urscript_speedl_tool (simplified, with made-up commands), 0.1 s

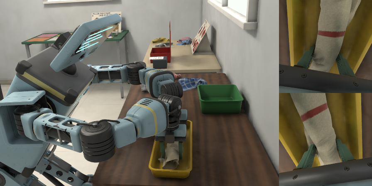R 87 624 964, 3 100 0, 98 -3 -20, 54. L 110 622 1093, 3 100 0, -98 3 21, 56. Base. Camera 645, -2 35 93, 100 6 0

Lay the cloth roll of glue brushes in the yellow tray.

right: speedl(in_tool([-0.010, 0.000, 0.000, 0.00, 0.00, 0.00]), a=5)
right: rq_move(69)
left: speedl(in_tool([-0.010, 0.000, 0.010, 0.00, 0.00, 0.00]), a=5)
left: rq_move(71)
set_base([0.000, 0.000, 0.00])
